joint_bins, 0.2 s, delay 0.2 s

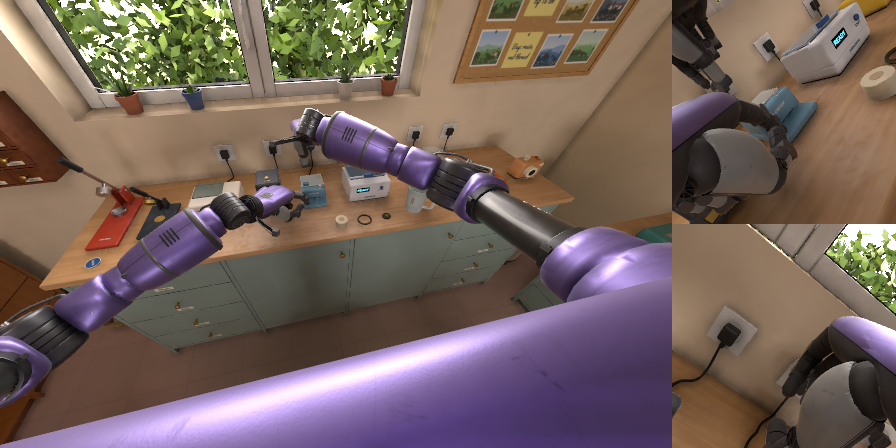R joints 73 12 -69 65 21 -61 58, 1089 -75 156, 34 0 -94, 94 0 34, 20, tips 29 49 196, 29 115 198, 11 76 130, -17 70 116, -37 68 105. L joints 49 26 -61 98 29 -50 30, 834 18 2, 24 -18 -96, -78 55 -29, 0, tips 57 -137 166, 50 -190 213, 9 -70 112, -18 -66 103, -38 -66 96. Torso joints 532. Camera 120 -17 691, 68 -15 -72, -22 -98 0

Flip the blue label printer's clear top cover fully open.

127 133 130 141 143 112 123 30 128 128 128 128 128 128 128 128 128 128 128 128 128 128 128 128 128 128 128 128 128 128 0 128 128 128 128 127 128 128 128 128 128 128 128 128 128 128 128
